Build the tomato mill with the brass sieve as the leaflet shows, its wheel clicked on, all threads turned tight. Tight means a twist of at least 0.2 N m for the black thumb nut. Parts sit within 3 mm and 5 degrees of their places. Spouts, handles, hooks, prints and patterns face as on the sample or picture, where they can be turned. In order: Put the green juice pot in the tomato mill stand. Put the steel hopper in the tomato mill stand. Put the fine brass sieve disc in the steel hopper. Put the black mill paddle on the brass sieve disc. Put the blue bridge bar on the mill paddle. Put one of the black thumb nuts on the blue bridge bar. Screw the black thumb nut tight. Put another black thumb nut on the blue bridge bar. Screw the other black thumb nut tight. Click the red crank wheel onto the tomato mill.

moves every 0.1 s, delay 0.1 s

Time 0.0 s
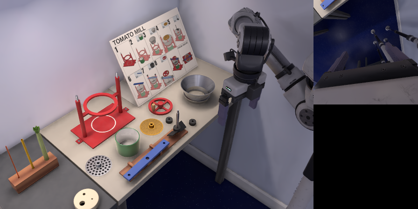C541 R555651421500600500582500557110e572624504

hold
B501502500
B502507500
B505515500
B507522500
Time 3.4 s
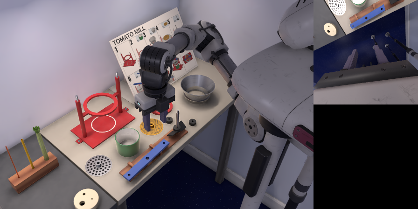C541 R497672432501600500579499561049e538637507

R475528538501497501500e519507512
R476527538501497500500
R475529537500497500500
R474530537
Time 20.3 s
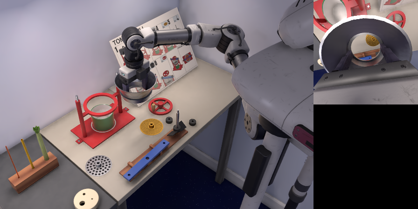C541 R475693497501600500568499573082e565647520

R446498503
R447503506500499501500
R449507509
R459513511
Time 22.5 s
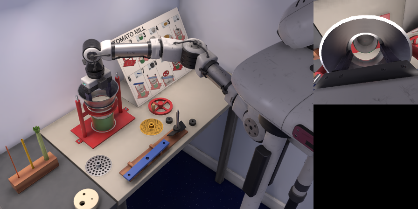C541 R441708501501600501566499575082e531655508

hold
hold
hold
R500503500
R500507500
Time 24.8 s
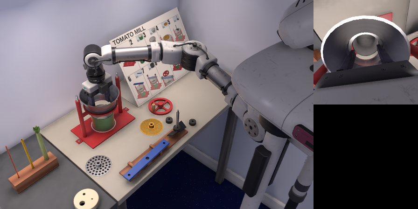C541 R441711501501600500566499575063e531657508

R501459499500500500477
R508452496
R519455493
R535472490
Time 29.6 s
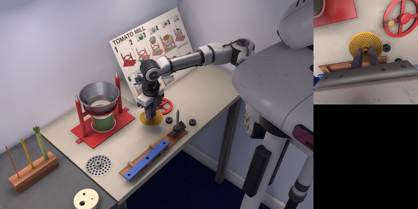C541 R492723498500600500563500578021e579662524

R488447500500501500500
R480450501
R472454501500501500500
R463462502
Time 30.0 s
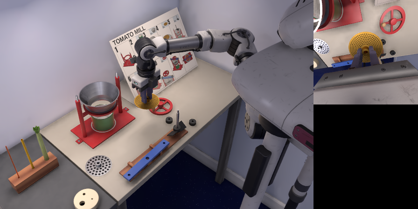C541 R487701498500600501564500577021e574651522

R456471502500501500500
R451481503500501500500
R448488503
R447493503500501500500
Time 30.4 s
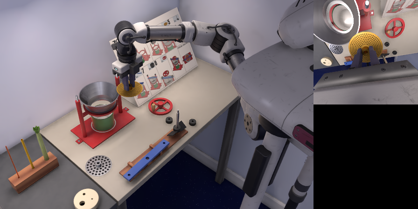C541 R469688499501600500565500576021e556645518

R448498503
R454503503501501501500
R464506503
R477509503
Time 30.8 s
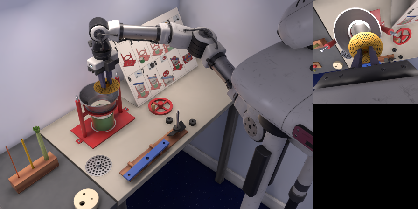C541 R446687500501600500566499575021e533645507

R488512502
R495511501
R499507500
R501504500
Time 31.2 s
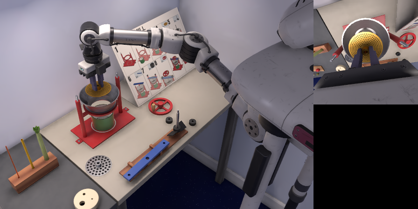C541 R441691501500600500566500575021e530647505

hold
R500501501
R500500500
hold
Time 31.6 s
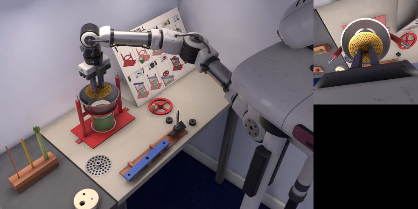C541 R441692501500600500566500575021e530648506

hold
R500505500
R500512500
R500522500
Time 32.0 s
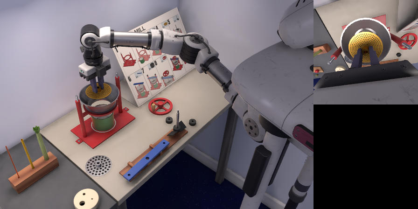C541 R441694501500600500566499575021e530648506

R501528500
R501527499
R500522499
R500516500500501500500
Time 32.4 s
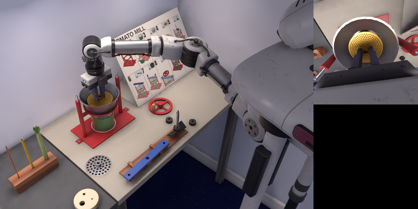C541 R441705500500600500566500575021e531653508

R500512500
R500509500
R500509500
R500509500
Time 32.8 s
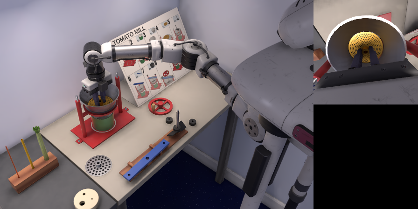C541 R441711500500600500567500574021e531657508

R500508500
hold
hold
hold
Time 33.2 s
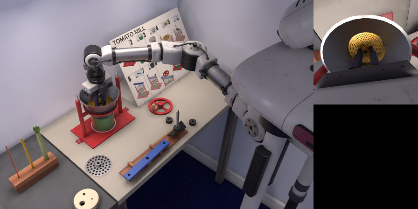C541 R441713500500600500567500574021e531658509

R500500500500500500519
hold
hold
hold
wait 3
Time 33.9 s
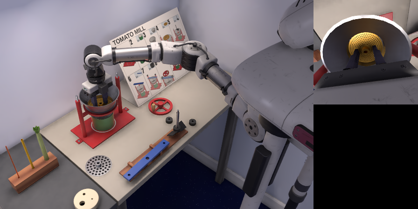C541 R441713500500600500567500574040e531658509

hold
R500494500
R501487500
R500474500
R501464500500500500494
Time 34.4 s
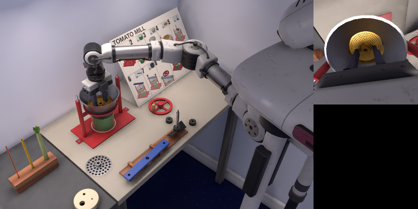C541 R441710500500600500567500574040e531657508

R508458498
R519461496500499500500
R533473495
R545488493
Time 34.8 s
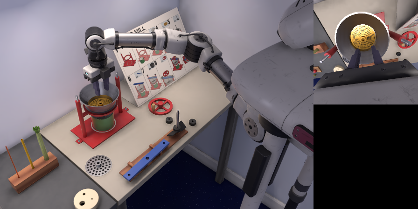C541 R449692499500600501566500575034e538647510

R551497492
R552500491
R552502491499499499500
R552503491
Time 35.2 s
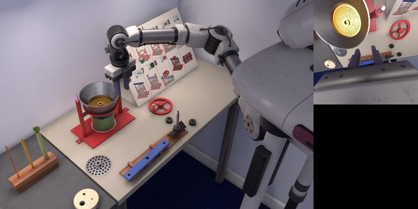C541 R468692496500600501566500575034e553646517

R552504491
R552504491500499500500
R552505491
R552506491
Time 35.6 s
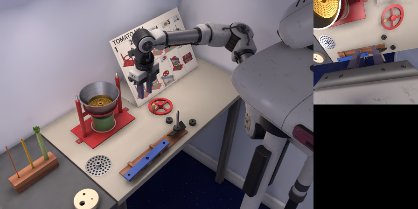C541 R490693493500600501565500576034e572646521

R551507491
R549508492
R541509493499499499500
R532510494
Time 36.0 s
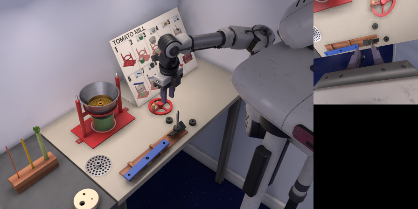C541 R511696489500600501565500576034e593648521

R520511496
R511510498
R505509499
R502507500
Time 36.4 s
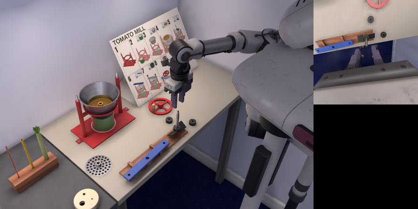C541 R518700488500600500564500577034e602652520

R501505500
R500503500
hold
hold
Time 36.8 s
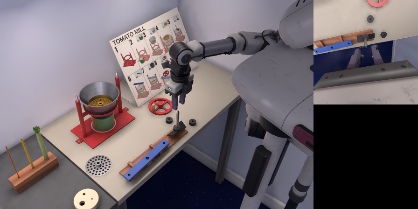C541 R519702488501600500564500577034e603653520

hold
R500506500
R500513500
R501520500
R501525501
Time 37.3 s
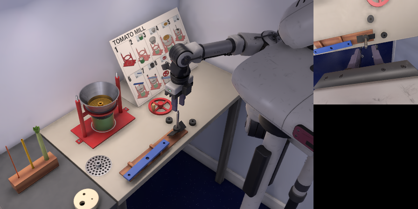C541 R519705488501600500564500577034e603654521

R500527501
R500526500
R500521499
R500515500
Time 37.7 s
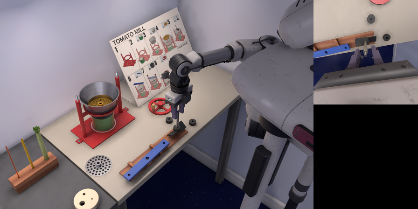C541 R519715488501600500564500577034e603660521

R500508500
R500503500
hold
R500500500500500500466
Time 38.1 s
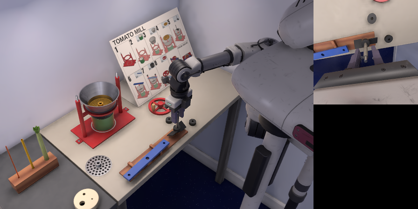C541 R519720488500600500564500577034e603662521

hold
hold
hold
hold
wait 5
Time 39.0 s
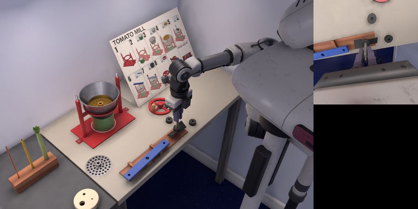C541 R519720488500600500564500577011e603662521

hold
hold
R500493501
R499485501
R498471500
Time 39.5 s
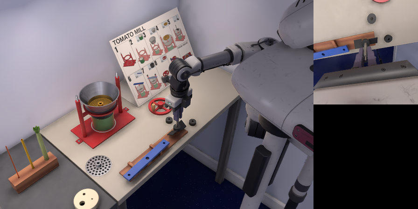C541 R519717488501600499564500577011e603660521

R494460500
R485454502
R474455504
R464461506
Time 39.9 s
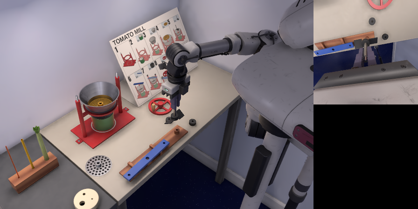C541 R513699489501600500564500577011e596651521

R458466507
R455470507
R453473507
R452475508
